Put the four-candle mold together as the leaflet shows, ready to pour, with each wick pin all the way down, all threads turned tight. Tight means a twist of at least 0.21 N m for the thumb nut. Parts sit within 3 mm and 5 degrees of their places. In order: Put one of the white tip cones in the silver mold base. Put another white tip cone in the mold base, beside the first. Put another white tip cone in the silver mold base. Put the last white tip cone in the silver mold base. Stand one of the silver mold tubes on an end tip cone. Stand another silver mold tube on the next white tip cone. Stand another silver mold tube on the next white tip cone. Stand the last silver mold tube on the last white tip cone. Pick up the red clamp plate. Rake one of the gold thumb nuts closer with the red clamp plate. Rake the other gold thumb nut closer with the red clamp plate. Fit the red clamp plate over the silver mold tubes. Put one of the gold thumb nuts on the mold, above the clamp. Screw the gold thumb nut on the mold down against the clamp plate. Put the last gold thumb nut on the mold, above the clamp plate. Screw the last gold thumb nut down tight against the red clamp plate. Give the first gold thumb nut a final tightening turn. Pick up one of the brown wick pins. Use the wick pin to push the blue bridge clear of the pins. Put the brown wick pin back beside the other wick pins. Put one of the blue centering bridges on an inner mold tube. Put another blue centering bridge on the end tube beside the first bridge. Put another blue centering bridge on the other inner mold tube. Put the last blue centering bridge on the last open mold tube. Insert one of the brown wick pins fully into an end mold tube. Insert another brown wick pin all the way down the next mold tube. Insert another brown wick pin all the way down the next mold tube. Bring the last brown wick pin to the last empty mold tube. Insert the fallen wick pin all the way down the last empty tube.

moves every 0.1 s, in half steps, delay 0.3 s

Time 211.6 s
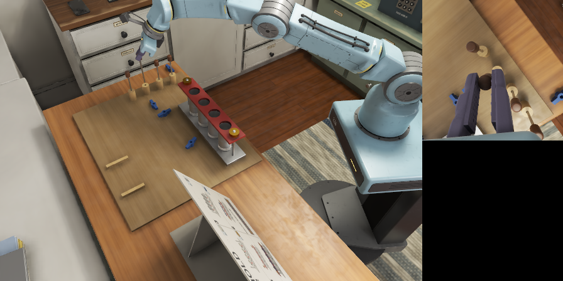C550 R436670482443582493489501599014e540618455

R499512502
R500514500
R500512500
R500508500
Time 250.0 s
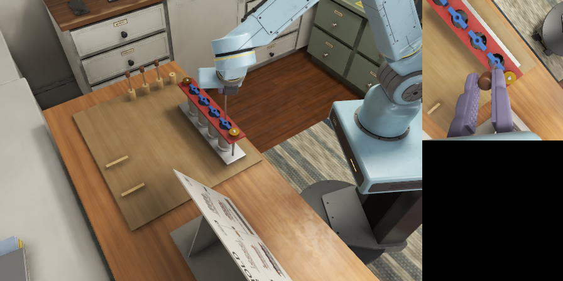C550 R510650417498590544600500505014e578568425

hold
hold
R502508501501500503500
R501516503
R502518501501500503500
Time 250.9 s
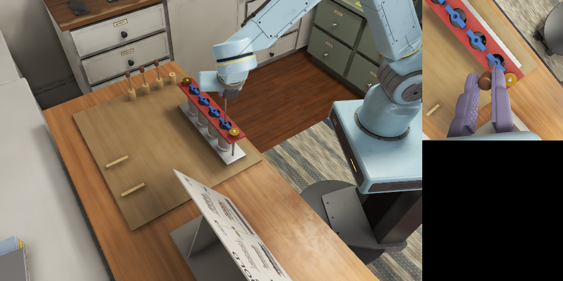C550 R510653417497590544600501505014e577568425

R500568500
R500566500
R500556500
R500540500
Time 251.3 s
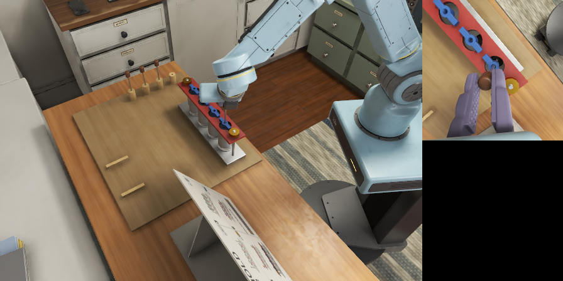C550 R510662417497589545600501504014e573572425

R500526500
R501516498
R501512498
hold
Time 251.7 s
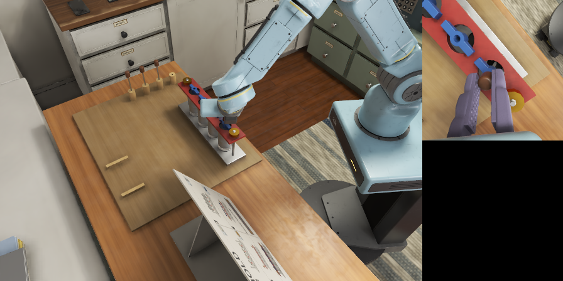C550 R510675417497589545600501505014e567576423

hold
R502504501
R502504501500500500510
R502504501498500499509
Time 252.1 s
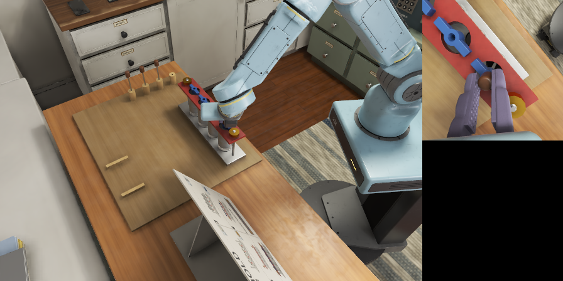C550 R510679417496589545600502505014e566577423

hold
hold
hold
hold
R502494501
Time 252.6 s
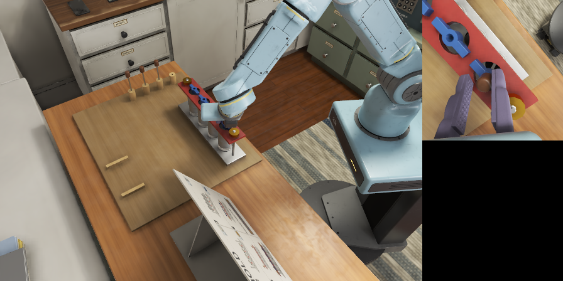C550 R510679417497590544600502504023e566577423

R503488499
R503466499
R497448505500500500511
R478450531500494500500
R456468557501488498500
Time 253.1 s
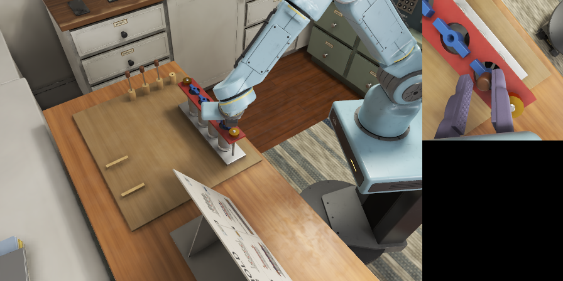C550 R511678417497590544600502505023e566577424

R440486578501486498500
R437500583500484500500
R435506587500482500500
R434508588500482500500
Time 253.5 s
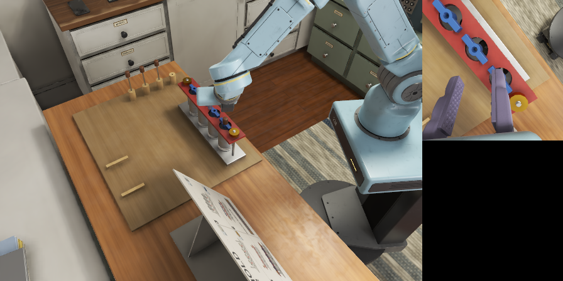C550 R506668423495590544600501509034e570574427

R432508587500482500500
R432508587500484500500e470534554
R434506588500484500500
R434508588500482500500
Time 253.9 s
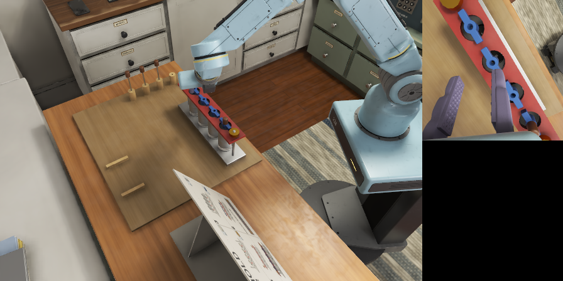C550 R491669442490590543598501522034e564578436

R433506586499482502500
R432506587499482502500
R433506586500482500500
R433508586500482500500
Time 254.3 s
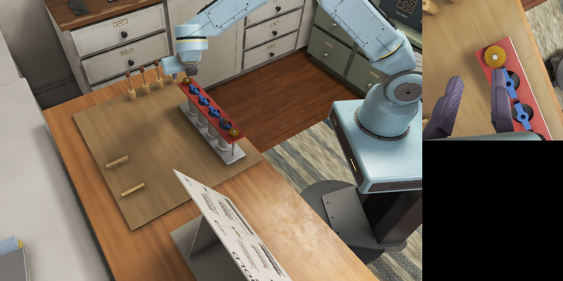C550 R477671461485590541594500534034e557587448

R436508582500484500500
R440508578500484500500
R458516551500488500500
R477522528
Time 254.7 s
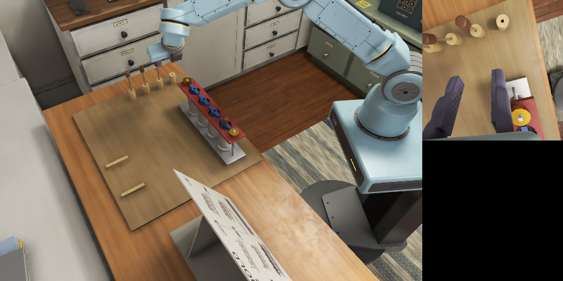C550 R462672480480590538589500547034e550600458

R490516508
hold
hold
hold
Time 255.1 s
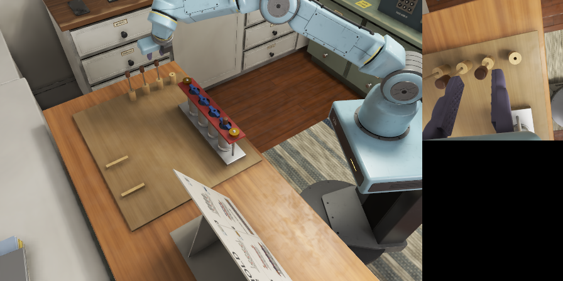C550 R453675492478591536585499553034e544614464

hold
R495506497500498500500
R490512494499498502492
R493522493
R496526495
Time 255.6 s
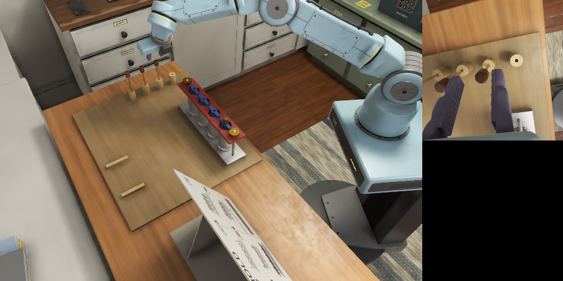C550 R452676493477590536585500553034e544614464

R497524498
R496518500
R498510499
hold
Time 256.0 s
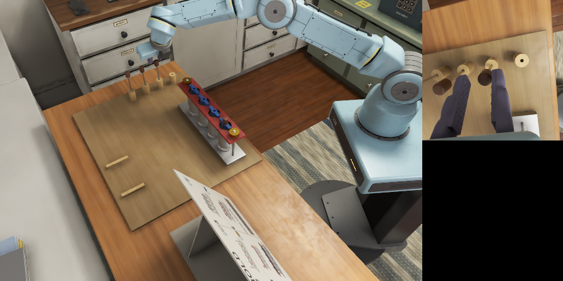C550 R451681491476590535584501554026e542617463

hold
R500498500498500499482
hold
hold
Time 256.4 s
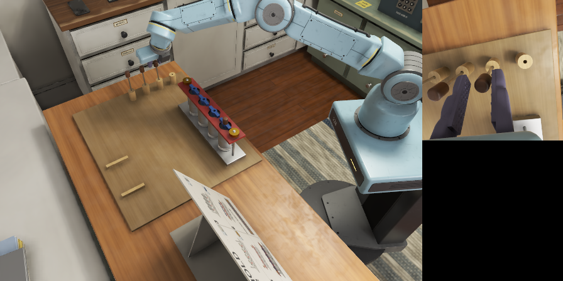C550 R450683491476590536584501554026e542619463

hold
hold
hold
hold
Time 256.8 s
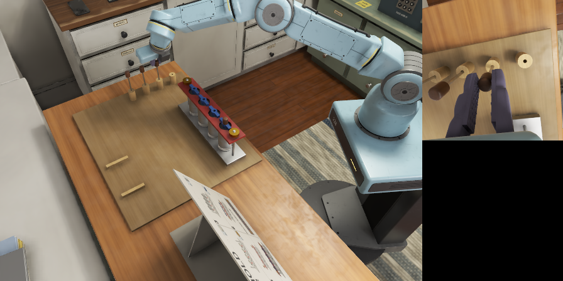C550 R450683491477591535584501554015e542619463

hold
R500486500
R500466500
R500436500
R503412499
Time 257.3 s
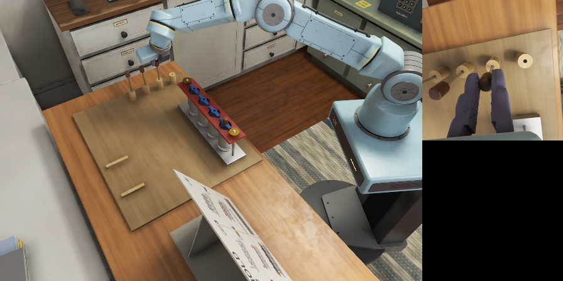C550 R450683491477591535584501554014e542619463

R508404491501502498500
R518406479503506499500
R536432454500510500500
R554458437500516500500e545414479
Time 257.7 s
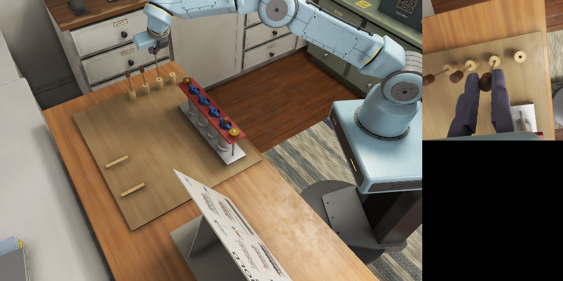C550 R451667491477591535584501554014e543614462

R562474428500518500500
R564480422500520500500
R566482419498520499500
R567484417498520499500
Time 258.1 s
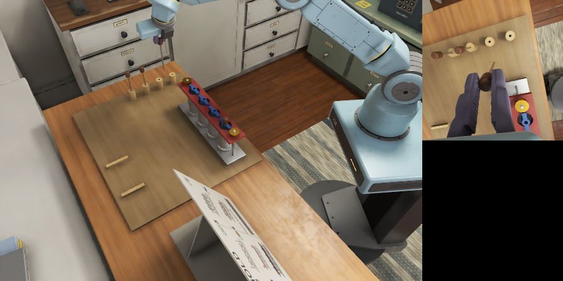C550 R460654480480590538589500546014e550599457

R567484422498520499500
R567482422501520498500
R566482419501520498500
R564484418498520499500
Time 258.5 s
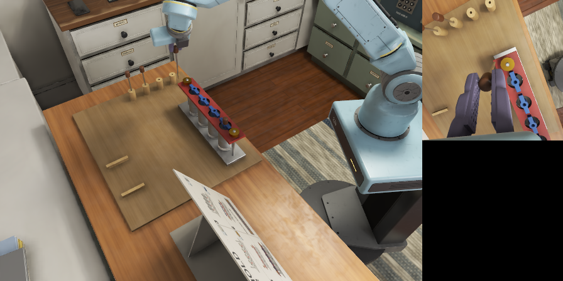C550 R474650463485591540594501533014e560584449

R565484421498520499500
R566484419500520500500
R560498424500518500500
R552514434498516499500
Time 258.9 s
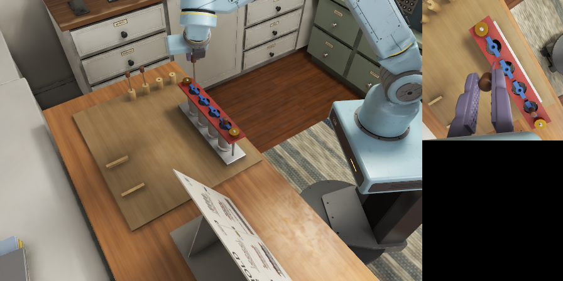C550 R489646445492591541598500518014e569574439

R532528461499510497500
R512532484
R501524498
hold
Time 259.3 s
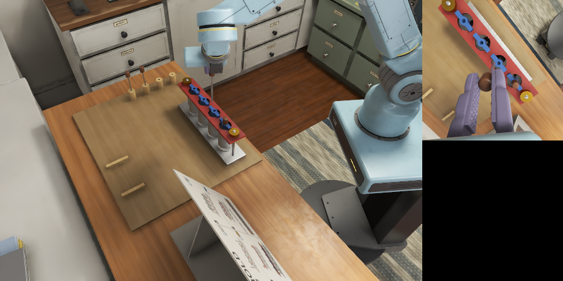C550 R501646432497591542600501507014e576569432

R500500500
hold
hold
R498506499500502500500
R497514501
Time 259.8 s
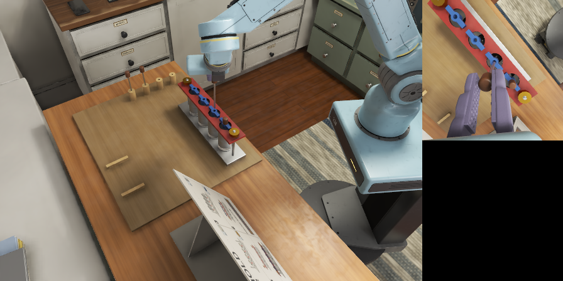C550 R502650430498591542600500505014e575570431

R497518501
R500520500
R498534499
R498552499
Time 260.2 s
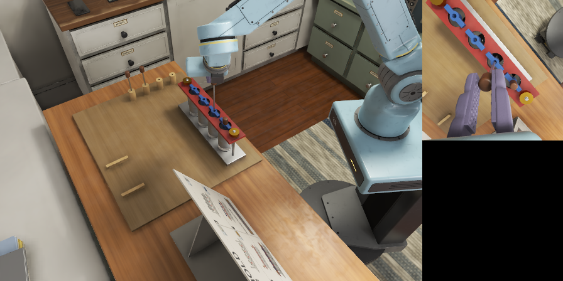C550 R502652429498591542600500504014e574571431

R500564500e474520507
R500568500
R500564500
R499558497
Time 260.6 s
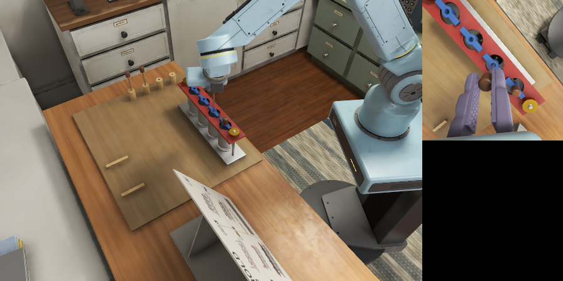C550 R502662429499591542600500504014e570573431

R501542498
R502526501
R502516501499500502500
R500514500
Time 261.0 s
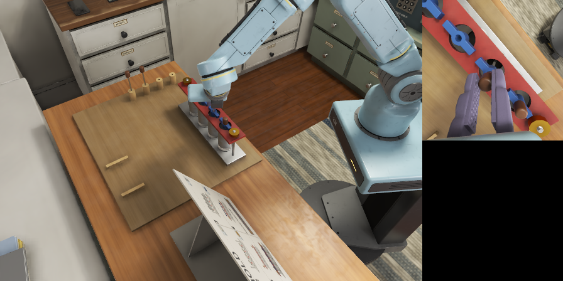C550 R502675429499591542600500504014e564578431

R500508500
hold
hold
hold
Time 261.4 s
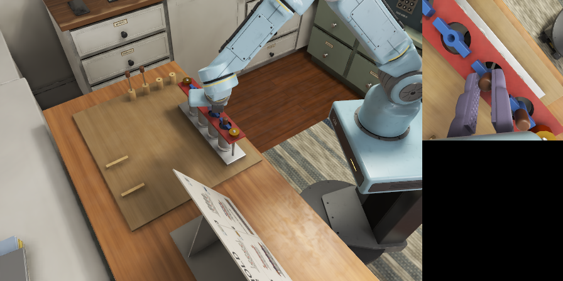C550 R502679429498591542600500504014e562580431

R502502501500500500510
R503502499500500500509
hold
R500500500
hold
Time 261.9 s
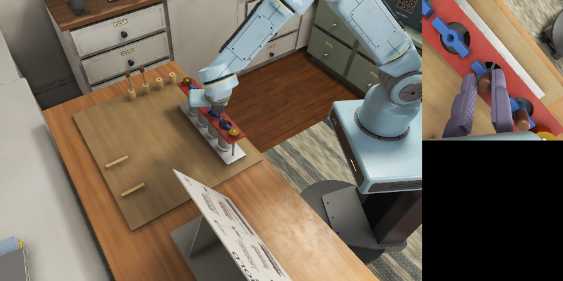C550 R502679429498591542600500504023e562580431

hold
R500496500
R503488499
R503468499
R497450505500498500511
R472450525503490502500
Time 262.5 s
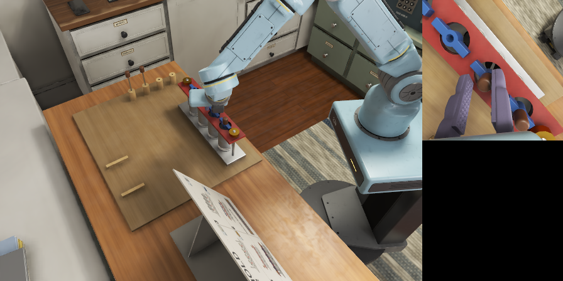C550 R502678429498591542600500504023e562580431

R448464548506482502500
R429486564508476503500
R420502573510472504500
R417508575510470504500
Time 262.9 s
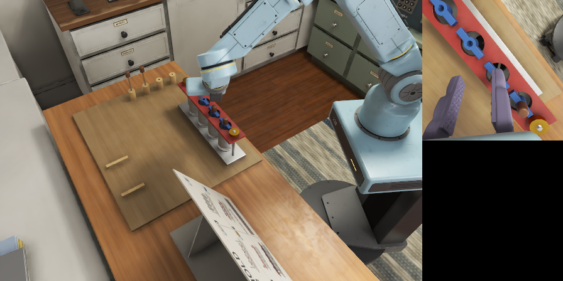C550 R499669433495590543600501509034e566577432

R415508577510470506500
R417508575510470506500
R418510573510468504500
R415510574510468504500
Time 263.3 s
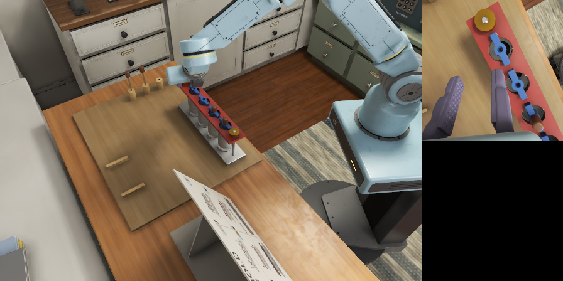C550 R481669448483587547595502530034e560582438

R416508572510470506500
R418508573510470506500
R418508573510470506500
R419508571508470505500
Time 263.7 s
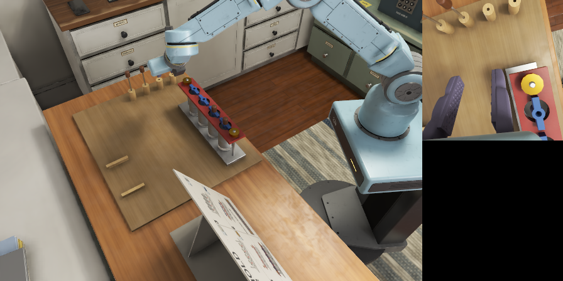C550 R462671465470583548586502551034e553591445

R423510565508472505500
R448518545507480504500
R473524521503490502500
R490516505501496503500
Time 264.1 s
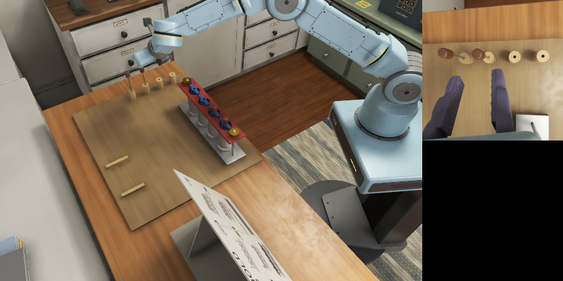C550 R445672480457578545573501569034e546605454

hold
R500500500
hold
R498502499
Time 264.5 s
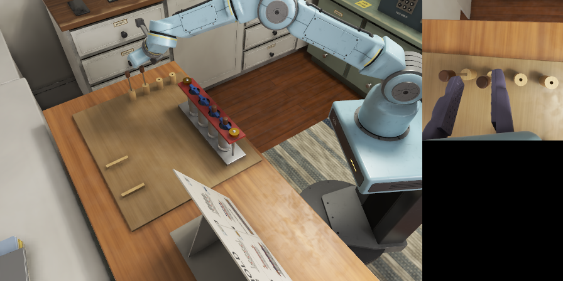C550 R439676485452577543568500574034e542614458

R496506495
R494512491501500498492
R495522492
R496526495
R497524498
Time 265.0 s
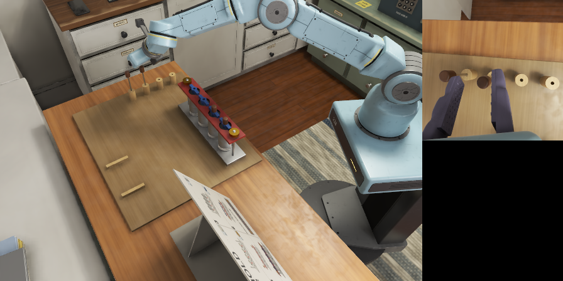C550 R439676485452576543568501574034e542614458

R497518498
hold
hold
R500500500500498500482
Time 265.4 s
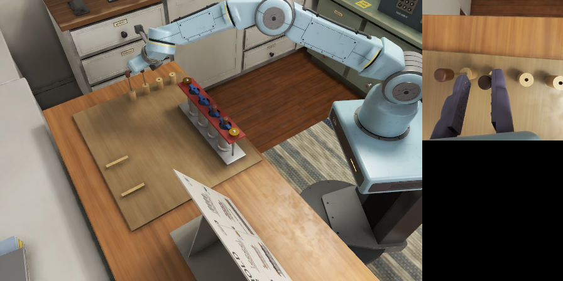C550 R438681483453577544568500574026e540618457

hold
R500500500
hold
hold
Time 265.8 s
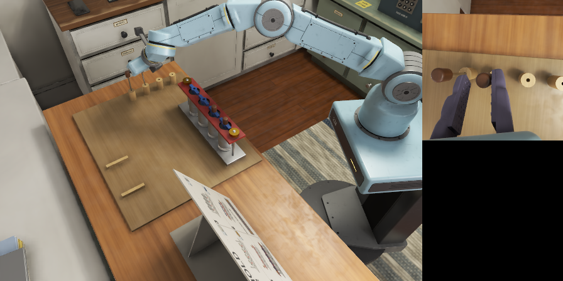C550 R438683483453577544567500574026e540618457

hold
hold
hold
R500484500e503496507
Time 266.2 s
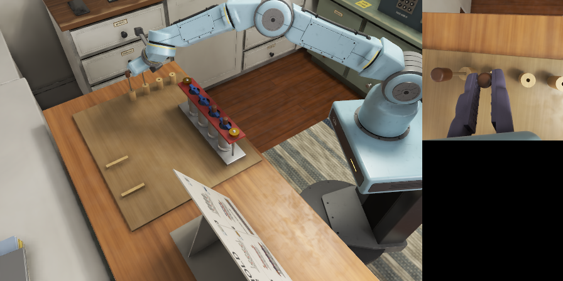C550 R438683483453577543567500574014e540618457

R500462500
R502434501
R506416494500504500500
R531422474500514500500
R560446455500524500500
